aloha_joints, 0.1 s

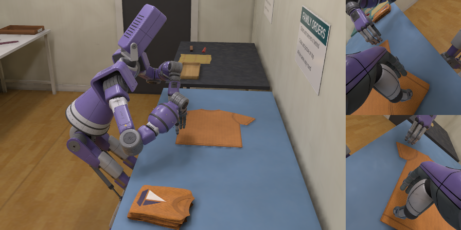R joints 61 53 -22 128 92 -88 -35, 376 -150 865, 0 0 -100, 0 100 0, 40, tips 15 20 124, 21 74 125, 4 75 125, -12 75 122. L joints 50 57 -15 143 90 -85 -26, 312 141 867, 0 1 -100, -5 100 1, 35, tips 16 -25 124, 21 -72 125, 4 -77 125, -12 -75 122. Torso joints 332. Base. Camera 529 -1819 1720, -10 90 -42, 99 11 0
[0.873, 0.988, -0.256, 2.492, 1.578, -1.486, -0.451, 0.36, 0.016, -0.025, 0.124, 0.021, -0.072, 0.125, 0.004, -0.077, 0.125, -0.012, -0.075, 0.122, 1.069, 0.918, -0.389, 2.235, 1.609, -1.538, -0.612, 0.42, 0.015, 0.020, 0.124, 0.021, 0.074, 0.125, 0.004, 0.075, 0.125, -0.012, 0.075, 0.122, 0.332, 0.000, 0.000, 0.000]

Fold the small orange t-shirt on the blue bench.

[0.888, 0.965, -0.291, 2.488, 1.574, -1.497, -0.466, 0.42, 0.015, -0.019, 0.124, 0.021, -0.074, 0.125, 0.004, -0.074, 0.125, -0.012, -0.075, 0.122, 1.063, 0.919, -0.390, 2.234, 1.606, -1.534, -0.616, 0.32, 0.015, 0.028, 0.123, 0.021, 0.069, 0.125, 0.004, 0.072, 0.125, -0.012, 0.076, 0.122, 0.332, 0.000, 0.000, 0.000]
